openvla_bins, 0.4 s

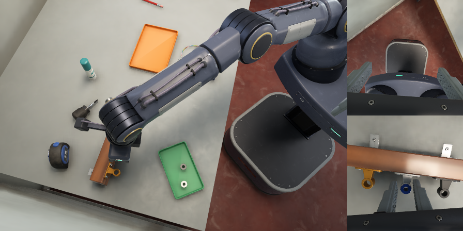R -142 88 683, -19 36 91, 4 -93 37, 25. L 340 34 438, -2 38 93, -61 -74 29, 110. Camera 743, 2 -38 -93

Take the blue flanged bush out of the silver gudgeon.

128 128 129 128 128 128 43 128 128 128 128 128 128 255
